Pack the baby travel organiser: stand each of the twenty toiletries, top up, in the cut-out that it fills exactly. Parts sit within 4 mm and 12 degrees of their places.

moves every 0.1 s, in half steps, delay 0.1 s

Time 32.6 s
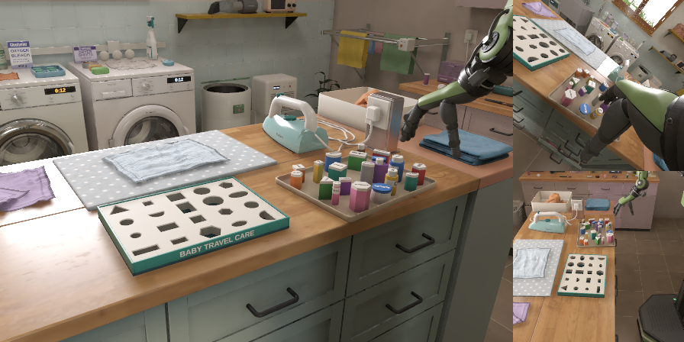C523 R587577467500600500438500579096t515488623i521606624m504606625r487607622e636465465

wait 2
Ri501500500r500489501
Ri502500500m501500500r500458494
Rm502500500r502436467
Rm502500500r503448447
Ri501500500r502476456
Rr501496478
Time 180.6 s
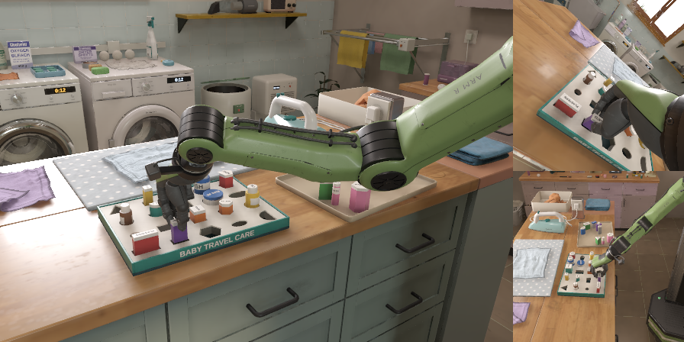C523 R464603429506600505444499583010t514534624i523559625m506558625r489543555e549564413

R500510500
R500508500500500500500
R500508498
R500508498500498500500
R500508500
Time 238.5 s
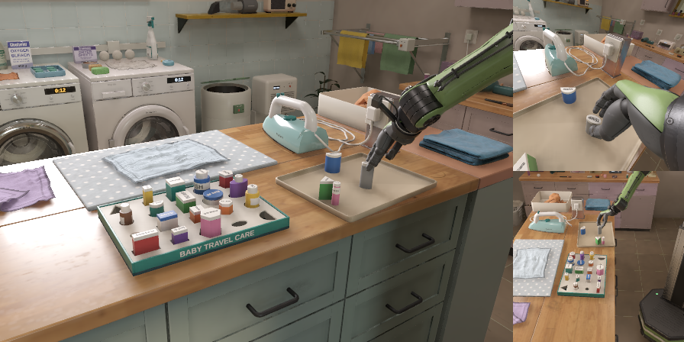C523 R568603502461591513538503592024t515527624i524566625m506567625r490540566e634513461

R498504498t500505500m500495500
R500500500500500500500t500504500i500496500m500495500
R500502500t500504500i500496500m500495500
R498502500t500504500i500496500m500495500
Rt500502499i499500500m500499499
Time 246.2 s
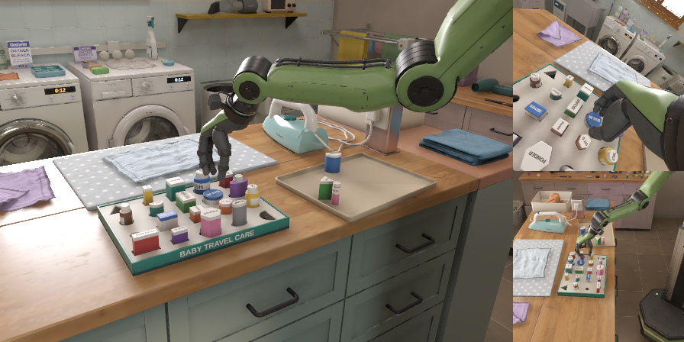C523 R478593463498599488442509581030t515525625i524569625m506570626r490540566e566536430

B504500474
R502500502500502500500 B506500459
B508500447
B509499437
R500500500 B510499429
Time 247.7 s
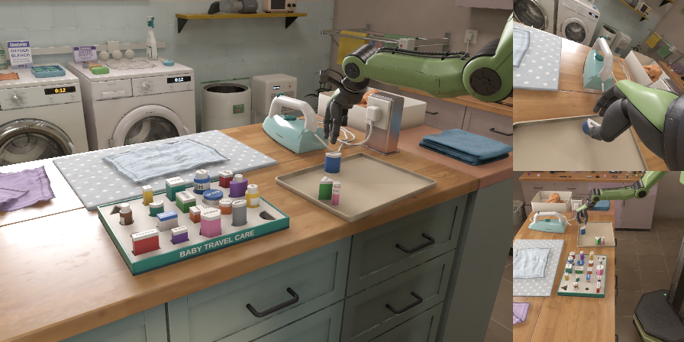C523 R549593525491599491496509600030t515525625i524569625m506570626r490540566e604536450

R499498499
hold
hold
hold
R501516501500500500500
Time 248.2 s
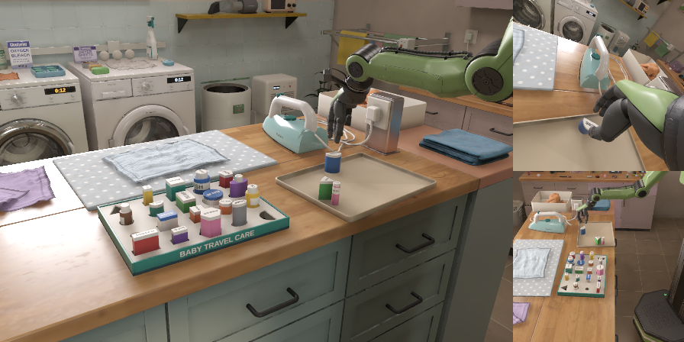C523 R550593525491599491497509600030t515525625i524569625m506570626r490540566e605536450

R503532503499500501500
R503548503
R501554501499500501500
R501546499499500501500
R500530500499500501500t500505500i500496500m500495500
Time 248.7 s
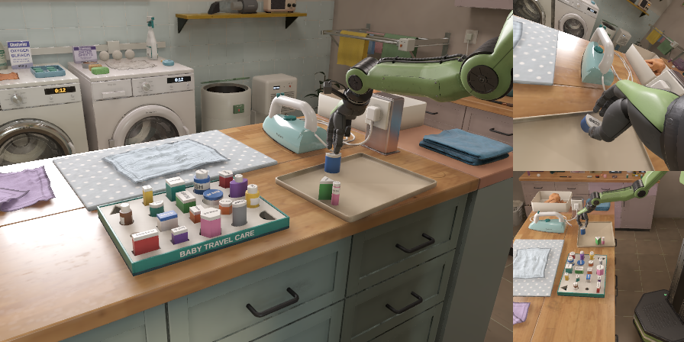C523 R551602526490599490497510599030t515525625i524569625m506570626r490540566e603536450

R500514500t500506500i500495500m500494500
R500504500t500506500m500494500
R501502499t500505500i500495500m500494500
Rt499500500i500495500m500497500
R500502500t500501499i500499500m500498499
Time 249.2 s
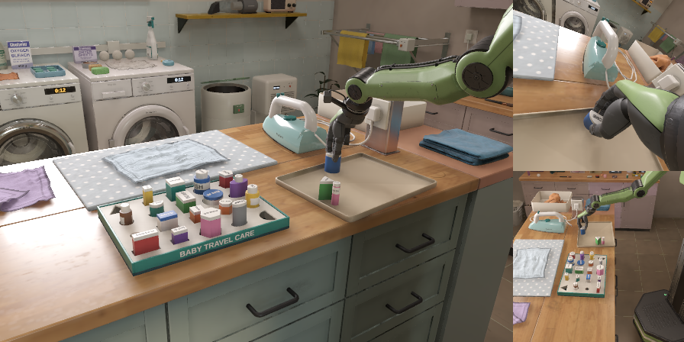C523 R550606526489599489497511599019t515530625i524564625m507564626r490540566e601535450

Rt500506498i499499499m500497498
Rt501512497i499498499m500496498r500500497
Rt501514497i499496499m499494498
R501500499r500500497
R501488499t501511497i499495499r500500497
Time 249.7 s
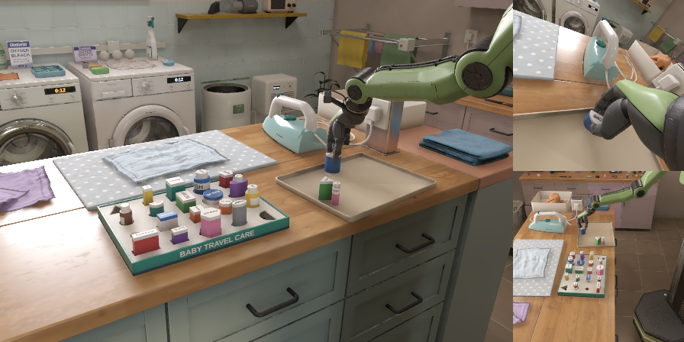C523 R550606526489599489497511599017t515531624i524563625m506563626r490540563e601535450

R500474500501500499500i499495498r500500497
R499446501503500497500m500493497
R500424500503502497500r500501497
R507412499500510497500
R513416498497518497500
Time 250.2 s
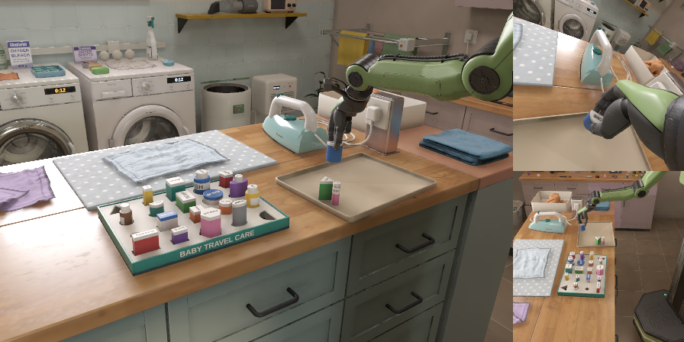C523 R551596526491599491497509600017t515531624i523563625m506563626r490540560e605536450

R523444500494528500500t500511497m500494498r500501498
R528474500490536501500
R534494500490538501500
R533498501490538501500i500495499r500501499
R534500500492538500500
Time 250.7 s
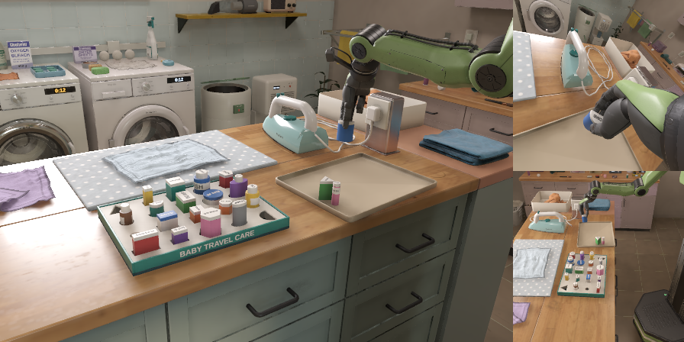C523 R557584525488598488523515596017t515531624i523563625m507563626r490542557e608535452

R534498500493538501500
R537500500494540500500
R538500498494540500500
R538500498494538497500
R537498500494538497500
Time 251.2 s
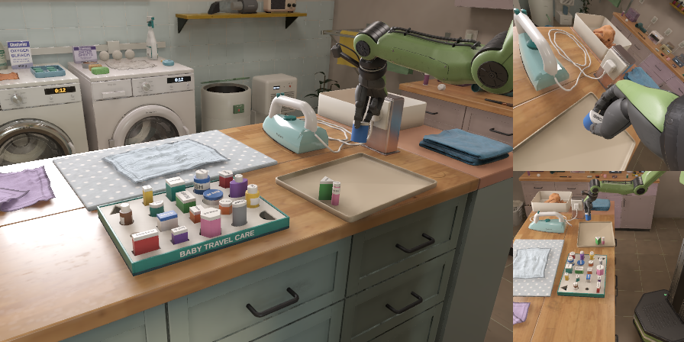C523 R567584525482597487558521579017t515531624i524563625m507563626r490543556e610533455

R534498500497536497500
R530498498499532499500
R524500496499524499500
R516500498499514499500
R508500500499506499500
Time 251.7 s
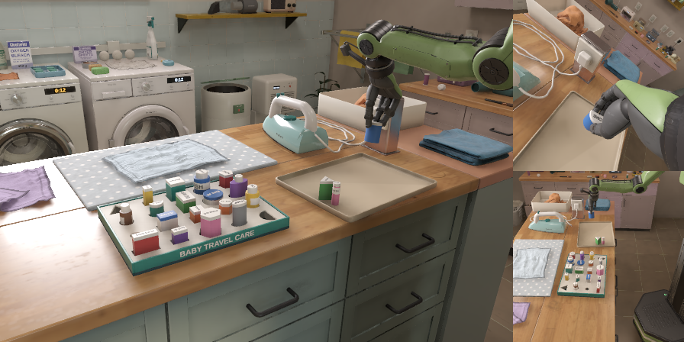C523 R574584525480598490578522559017t515531624i524563625m507563626r490543556e611532456

hold
hold
R501500499500500500500
B499500505
B496500515
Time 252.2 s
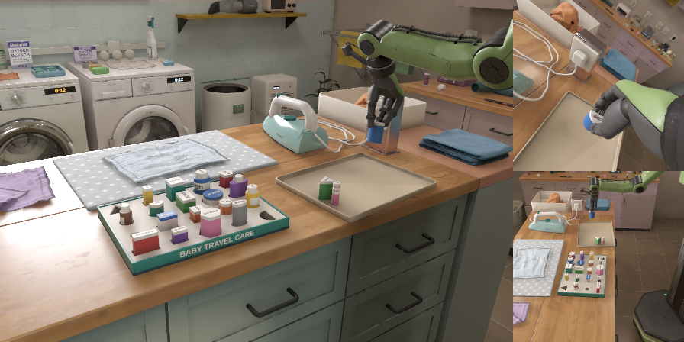C523 R575584525481598490579521558017t515531624i524563625m507563626r490543556e611532456

B493500527
R497498497 B491500538
B489499548
R496498498 B486499557
B484499563
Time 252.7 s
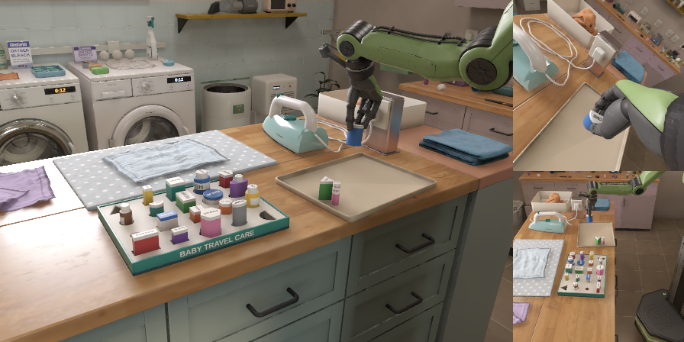C523 R554584516482598487569522569017t515531624i524563625m507563626r490543556e600532453

B483499569
B482499576
B481499579
R499500498 B480498581
B480498582
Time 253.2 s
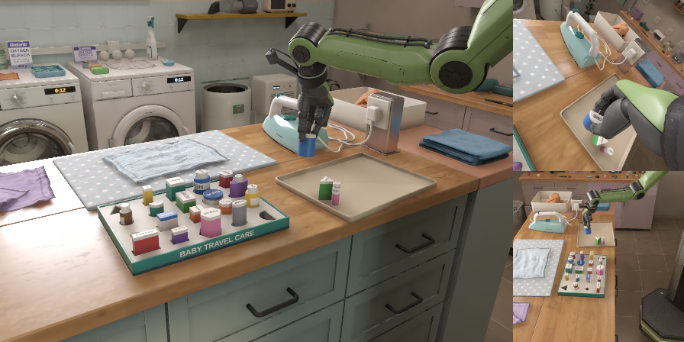C523 R521584491486598483548522585017t515531624i524563625m507563626r490543556e582532444

B481498581
B481498577
B482498573
B483499567
B485499560
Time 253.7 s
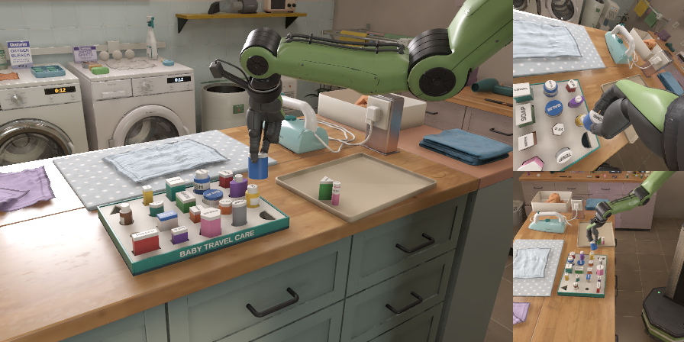C523 R497584460491598480524522595017t515531624i524563625m507563626r490543556e570532432

B487499553
R500500500 B490499545
B492499535
R498500502 B494499525
R500500502 B497499513
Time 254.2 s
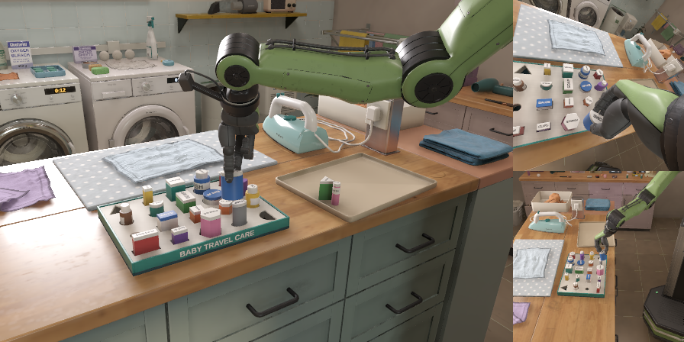C523 R487584438495598479508522597017t515531624i524563625m507563626r490543556e562532421

R500500502t502511497m499493497
hold
hold
hold
hold
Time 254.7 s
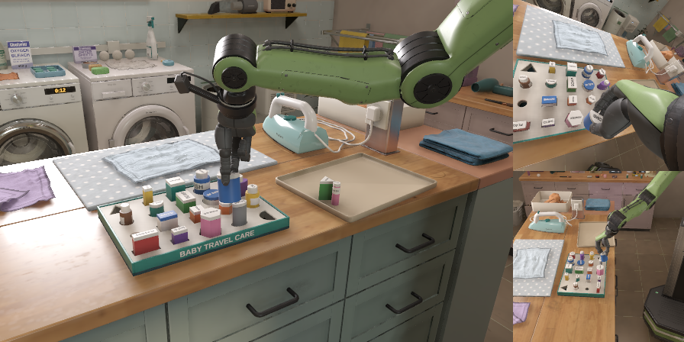C523 R486584436495598479507522597017t516531624i524563625m506562625r490543556e562532419

hold
hold
hold
R502500502500504500500 B500500500
R506500506500510500500
R511498513502518498500
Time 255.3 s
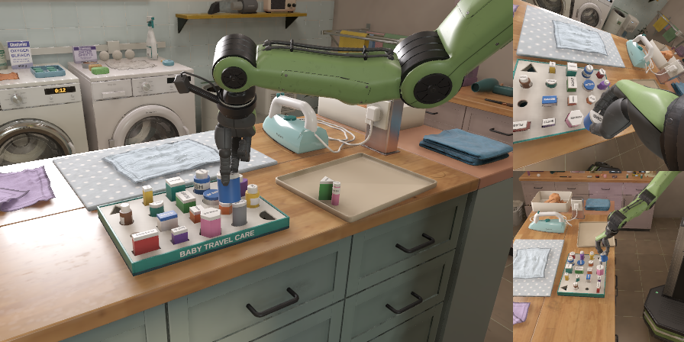C523 R486584436495598479508522597017t516531624i524563625m506562625r490543556e562532419

R515498517502526498500t500511497
R519500519502532498500
R522500522504536496500
R522498524504536496500
R524498524506536496500
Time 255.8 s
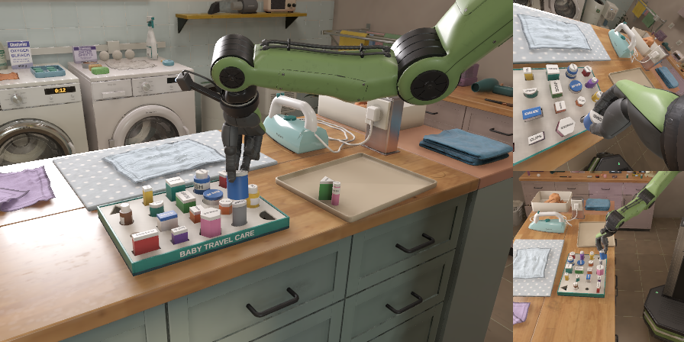C523 R490584441492598482531519593017t516531624i524563625m506563625r490543556e561531421

R524500522506536496500
R526500522508536497500
R526498522510536499500
R526498522510536499500
R528500522510536497500
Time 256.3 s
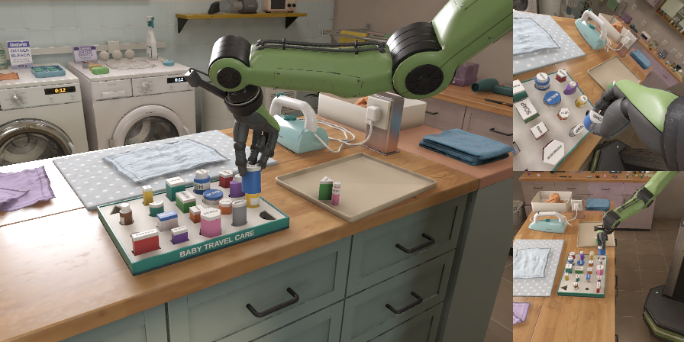C523 R496584447489599492560513579017t516531624i524563625m506563625r490543556e559529422

R528504522510536497500
R529516520510534497500
R527532518510532499500
R517556511506522500500
R510570505500510504500
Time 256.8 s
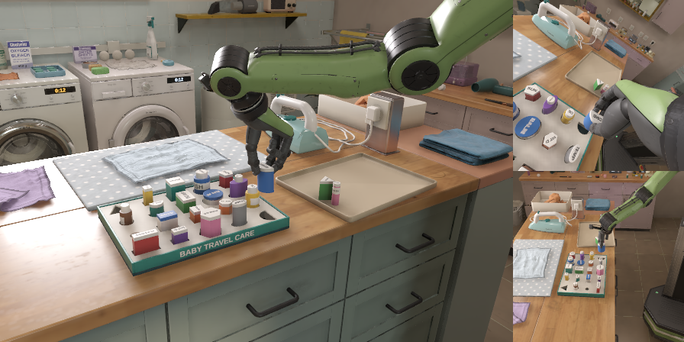C523 R503587453491599504582505556017t516531624i524563625m506563625r490543556e558528423

R504558500
R500536500498500502500
R498518498498500502500
R500508498
R500502500
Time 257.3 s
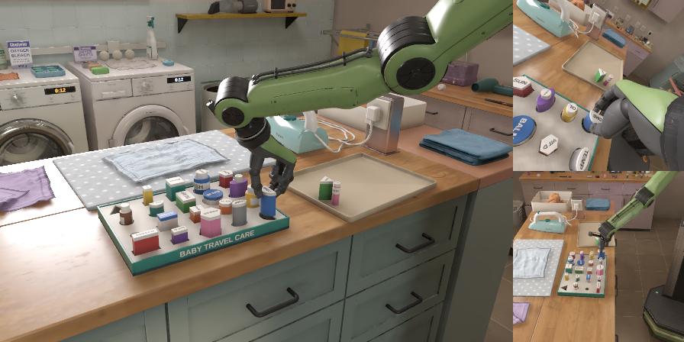C523 R504600454489599504585508552017t516531624i524563625m506563625r490543556e555527420

Rt499511497m500494498
hold
hold
R500500500
R502502500502498502500
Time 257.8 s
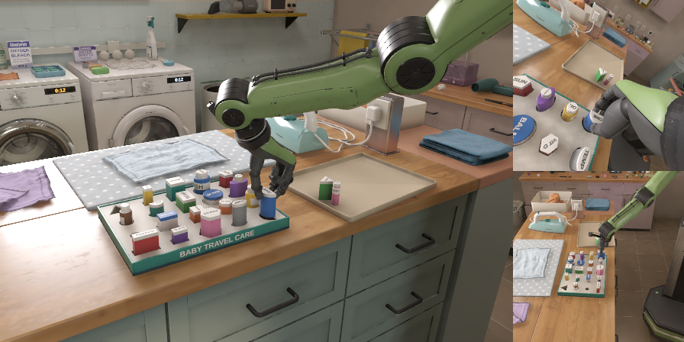C523 R504600454488599504585508552017t514531624i524563625m506563626r490543556e555527420

R502504500504496504500
R502508500502498504500
R500510500
R500510498
R500510498
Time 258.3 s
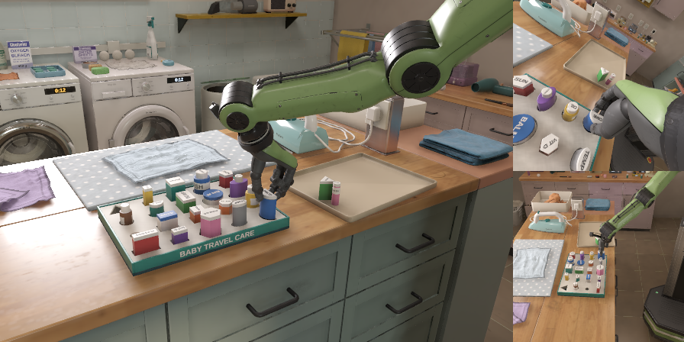C523 R504602454486599505584509554017t514531624i524563625m506563626r490543556e557528420

R498510500
R500510502498500502500t501510497i499495498m500493497
R500510500
R500510500
R500510500
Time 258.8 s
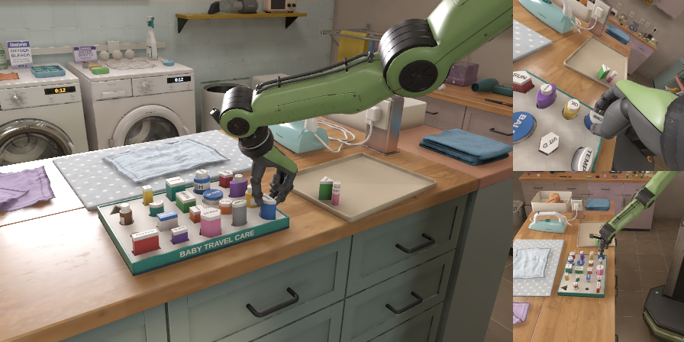C523 R504604454485599504584510553017t514531624i524562625m507563626r490543556e556528419

R502508500
hold
hold
R500500500t501509498i500497500m499496499
R500498500t500503500i500499500m500499500
Rt500499500i500501500m500501500
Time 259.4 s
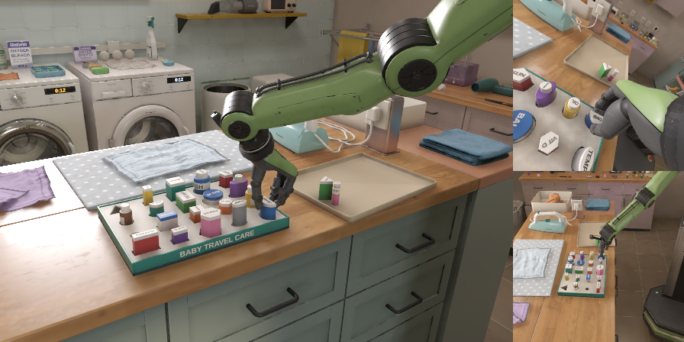C523 R505606454485599503584511553017t515530624i524562625m507562625r490543556e555527419

R500496500t500498500i500502500m500502500
R500488500t500497500i500503500m500503500
R502478502502498498500t500496500i500504500m500503500
R515470509508496499500i500502500m500504500r500500501
R533466517512490499500i500502500r500498505
